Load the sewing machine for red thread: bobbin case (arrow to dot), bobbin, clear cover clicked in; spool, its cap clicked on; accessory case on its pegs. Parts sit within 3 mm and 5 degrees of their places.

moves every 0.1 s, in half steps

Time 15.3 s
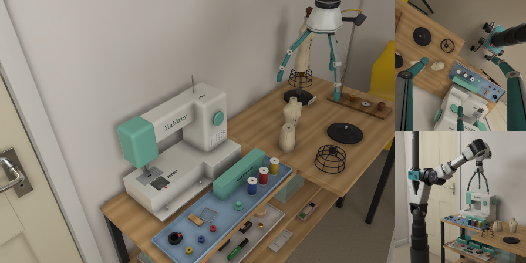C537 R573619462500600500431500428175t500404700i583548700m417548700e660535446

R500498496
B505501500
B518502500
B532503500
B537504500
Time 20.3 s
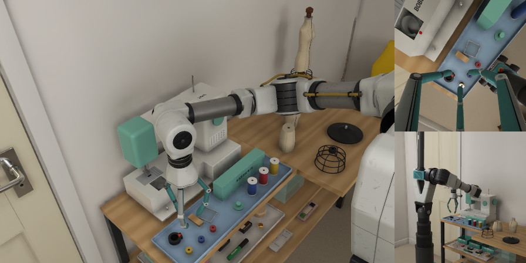C537 R478693409502600500579499439048t500470699i526515700m474515700e555627456

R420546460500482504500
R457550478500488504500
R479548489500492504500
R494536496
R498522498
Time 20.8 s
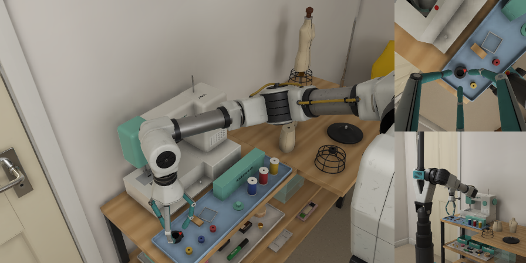C537 R470702405500600500583500445048t500470699i526515700m474515700e548629449

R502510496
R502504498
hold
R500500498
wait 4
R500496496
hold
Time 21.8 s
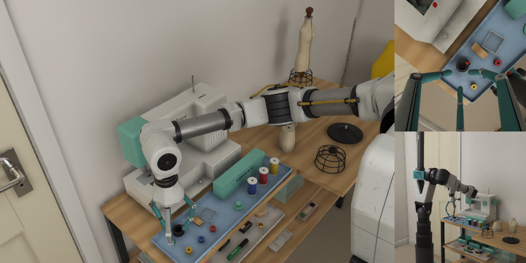C537 R470703405500600500583500445048t500470699i526515700m474515700e548630449

hold
R504496504
R507496512502498500500
R511496526502494500500
R514496533500492498500
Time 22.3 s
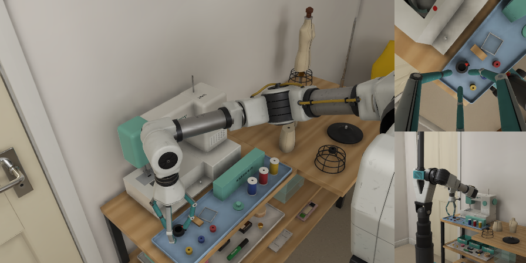C537 R471702406500600500584500446048t500470699i526515700m474515700e549629450

R513498531
R509498524500496500500
R505498512
R502498506
hold
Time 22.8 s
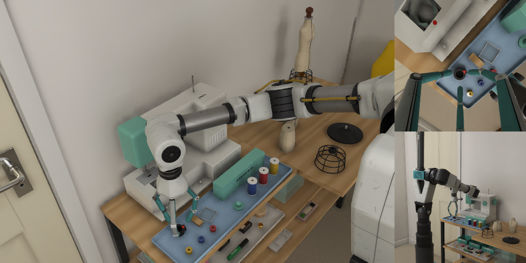C537 R473702411500600500585500448048t500470699i526515700m474515700e552629452

hold
hold
R502498498
hold
hold
R500498498
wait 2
R500504500500498500500
R500510500
R500520502
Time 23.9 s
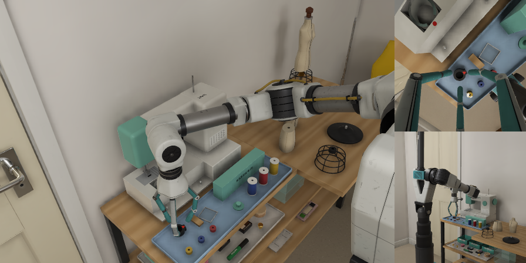C537 R473703412500600500586500449048t500470699i526515700m474515700e552629453

R500524500
R500520500
R500514498
R500506498500500500500
hold
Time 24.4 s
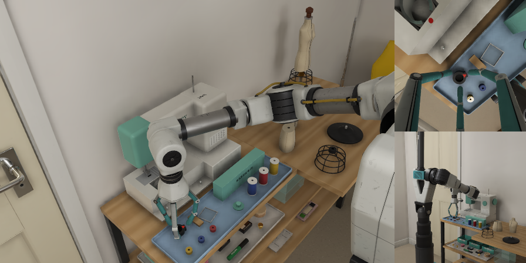C537 R473707412500600500586500449048t500470699i526515700m474515700e552630452

hold
Rt500502500i497498500m503498500
Rt500508500i492496500m508496500
Rt500512500i489494500m511494500
Rt500507500i499499499m501499499
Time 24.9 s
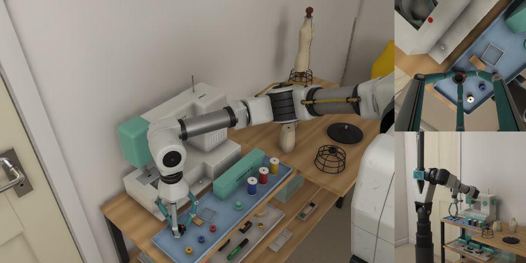C537 R473707412500600500586500449031t500478700i519511700m481511700e552630452

Rt500502499i495497498m505497498
Rt500504498i491495497m509495497
hold
Rt500505499i492496498m508495498
Rt500505499i491496497m509495497
Rt500506499i489495497m511494497
Rt500507498i488494496m512494496
Ri487494496m513493496
hold
R500494498
R500480498500502500500
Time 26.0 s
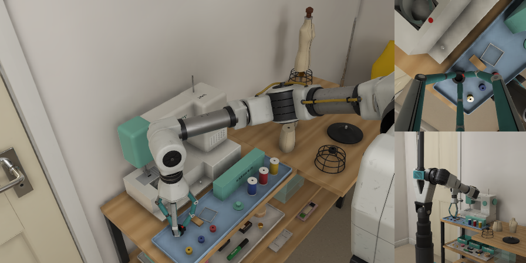C537 R473707412500600500586500449025t500481698i517509699m484509699e552630452

R500458498500516500500
R500430498502542502500
R500418504502568502500
R499420514502590504500
R497432532502602504500
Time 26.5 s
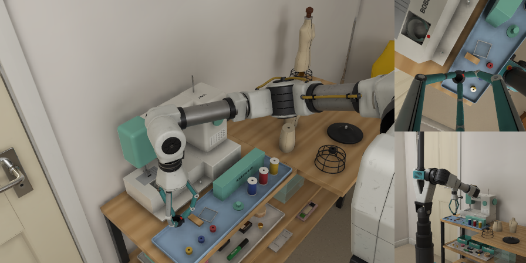C537 R473695413499600501567501426025t500481698i517509699m484509699e552627454

R496444548502608506500
R493452564502610506500
R491458574502612506500
R480464585502600506500
R466472596500580506500
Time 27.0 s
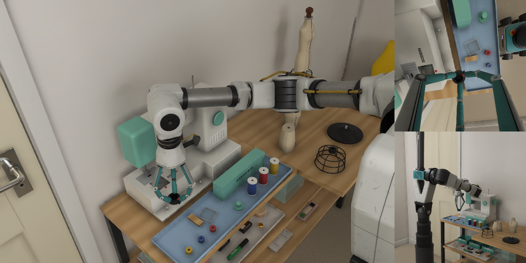C537 R471686426497600504500504400025t500481698i517509699m484509699e555625457

R448484598500552504500
R434498593500528502500
R435510575
R450518550
R469518527
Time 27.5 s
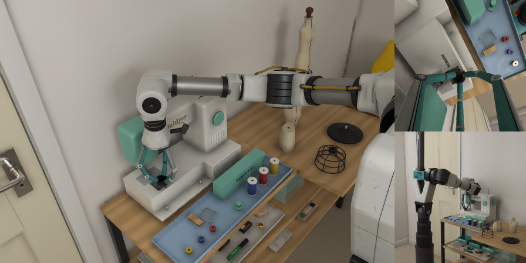C537 R461685442496600504477503403025t500481698i517509699m484509699e550621455

R486514511502500502500
hold
hold
R500500498
R500500498
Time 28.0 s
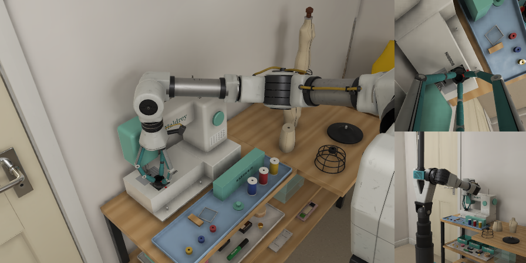C537 R458688445496600504477503403025t500481698i517509699m484509699e549621454

hold
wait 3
R502500498
R504504498
R504508498500502502500
R502510498
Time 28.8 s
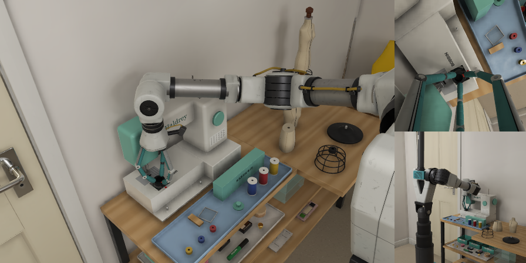C537 R458688445496600505477503403025t500481698i517509699m484509699e550621455

R502510498
R500510496500500500500
R500510496
R500510496
hold
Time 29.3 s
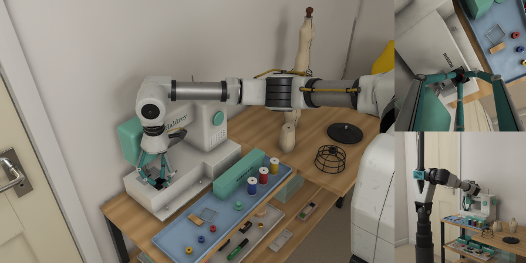C537 R458691445495600504476503403025t500481698i517509699m484509699e550623454

hold
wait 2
Rt500506498i489495496m511494496
Rt500500499i496499499m504498499
Rt500494501i504503500m496503500
Rt500492502i507505501m493505501
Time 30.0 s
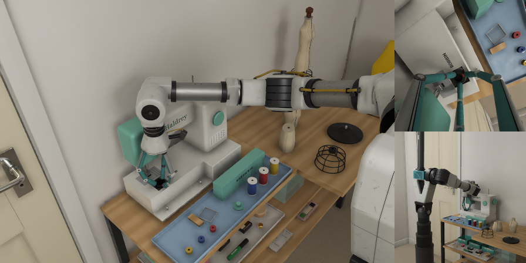C537 R458692445495600504476503403025t500479698i516509698m484509699e550623454

Rt500493502i508505501m492505501
Ri507504501
Rt500499500i506504501
hold
R502494496
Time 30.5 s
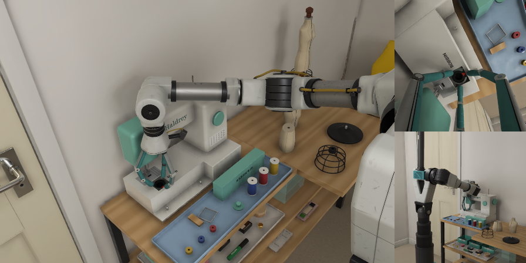C537 R458691445495600504476503403042t500473700i523514699m476514700e550623454

R506482494i504502502
R519474479e512506505
R540470458i499499500
R565476435i497498499
R586486418
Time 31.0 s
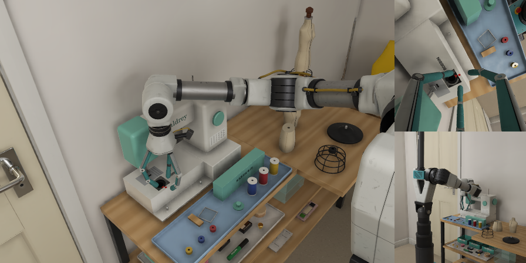C537 R465687438495600505476503403043t500473700i525514700m476514700e553624456

R606498405t500506500i495497500m504497500
R621514398
R631528396498500496500t500506500i495497500m505498500
R631536398t500504499i495498499m504498499e567540517
R614542413t500511496i486492495m514492495e555524518
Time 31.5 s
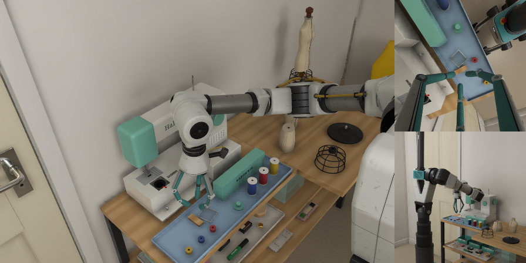C537 R488691419495600504476503403027t500481699i517510699m483510699e566633460

R587550432t500499500i499499500m501499500e543518512
R556554457t500496501
R529554477
R512542489
R504528496
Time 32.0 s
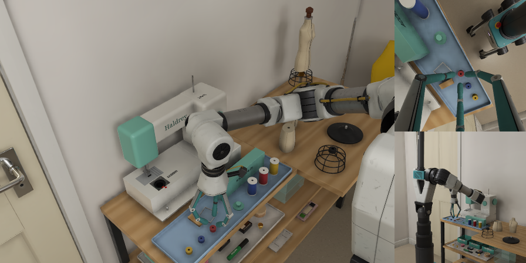C537 R498701412496600504476503403027t500480699i517510699m483510699e573637461

R500514496
hold
hold
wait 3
R500506498t500498500i502502500m498501500
R500516498
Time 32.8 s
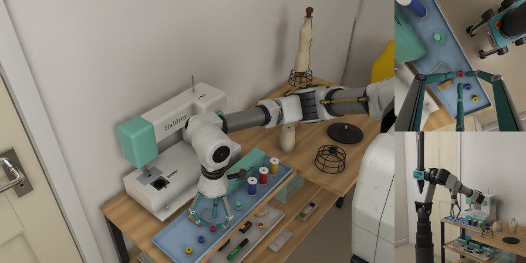C537 R498703412496600504476503403027t500479699i517510699m483510699e573638461

R500526498m498501500
R500532498
R500528498
R500520498
R500510498
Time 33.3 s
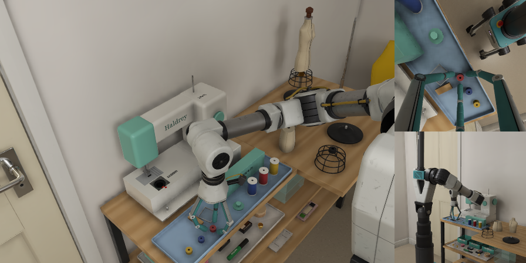C537 R498708412496600504476503403032t500478699i519512700m481511699e574640460

hold
hold
Rt500502500i498498500m502499500
Rt500504500i496497500m504498500
Rt500504500i496497500
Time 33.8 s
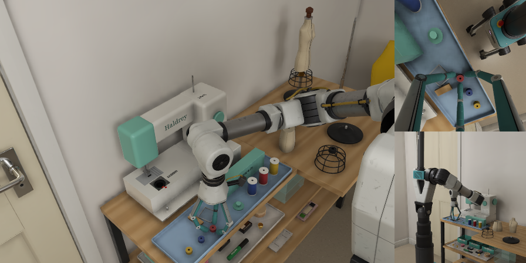C537 R498709412496600504476503403028t500480699i518510700m482510699e574640459

Rt500504500i496498500m504498500
Rt500504500i496498500m504498500
Rt500504500m504498500
Rt500503499i495497498m504498498
Rt500505498i491495497m508495497
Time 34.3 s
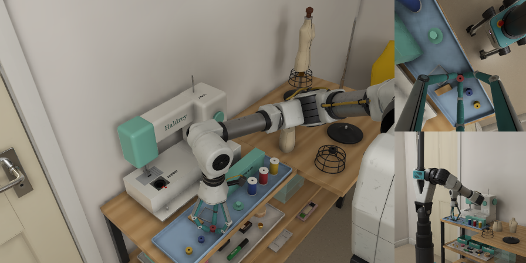C537 R498709412496600504476503403018t500485699i513508700m487508699e574640459

Rt500505498
hold
Ri493496497
hold
hold
